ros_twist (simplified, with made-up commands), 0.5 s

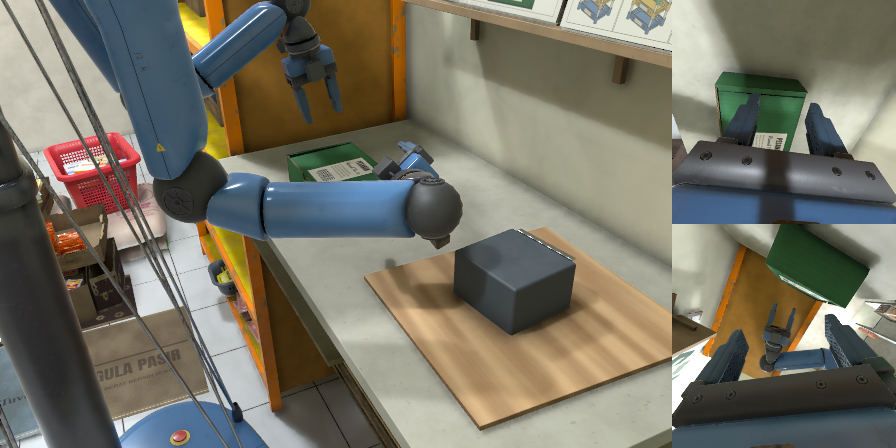R 409 -260 1001, 40 89 -19, -76 21 -61, 94. L 505 44 1011, 18 -7 -98, 94 -26 20, 56. Base. Camera -164 -936 1401, 50 72 -48, 80 -60 -6

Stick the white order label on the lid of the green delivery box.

right_twist: {linear: {x: 0.000, y: 0.000, z: 0.000}, angular: {x: 0.00, y: 0.00, z: 0.00}}
right_gripper: {position: 0.094}
left_twist: {linear: {x: 0.020, y: 0.027, z: 0.008}, angular: {x: 0.01, y: 0.00, z: 0.00}}
left_gripper: {position: 0.094}
cmd_vel: {linear: {x: 0.000, y: 0.000}, angular: {z: 0.000}}
